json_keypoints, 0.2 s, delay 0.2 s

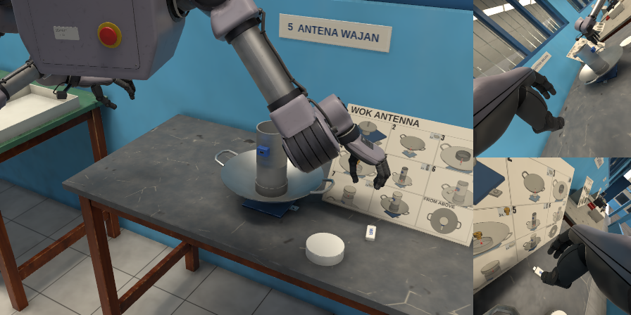R 271 -551 930, 0 0 -100, 2 -100 0, 38, tips 15 20 124, 23 73 125, 5 74 125, -13 74 122, -34 74 110. L 356 172 1069, 39 -38 -84, -27 82 -50, 49, tips 15 -15 124, 23 -79 125, 5 -79 125, -14 -79 122, -35 -80 109. Base. Camera -924 -493 1642, 85 21 -49, 23 -97 -2
{"right": {"points": [271.3, -551.5, 1049.6, 270.5, -522.0, 929.7, 271.7, -580.0, 929.5], "thumb": [15.0, 20.4, 124.3], "index": [22.9, 73.3, 125.4], "middle": [5.0, 73.5, 125.4], "ring": [-13.2, 73.9, 121.7], "little": [-33.8, 74.4, 109.6]}, "left": {"points": [309.7, 218.5, 1170.1, 346.5, 200.9, 1052.0, 365.5, 143.9, 1086.9], "thumb": [15.1, -14.6, 124.1], "index": [23.4, -78.9, 125.5], "middle": [5.0, -79.2, 125.3], "ring": [-13.7, -79.4, 121.7], "little": [-34.9, -79.6, 109.5]}, "base": [0.0, 0.0, 0.000]}

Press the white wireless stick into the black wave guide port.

{"right": {"points": [235.3, -575.0, 969.2, 234.5, -545.2, 849.4, 235.8, -603.2, 849.0], "thumb": [15.4, 19.9, 124.6], "index": [22.9, 72.7, 125.5], "ring": [-13.6, 73.7, 121.7], "little": [-33.2, 74.5, 109.6]}, "left": {"points": [309.7, 218.4, 1170.1, 346.4, 201.0, 1051.8, 365.6, 143.5, 1087.1], "thumb": [15.2, -14.4, 124.1], "ring": [-13.6, -79.6, 121.7], "little": [-34.8, -79.8, 109.4]}, "base": [0.0, 0.1, 0.000]}
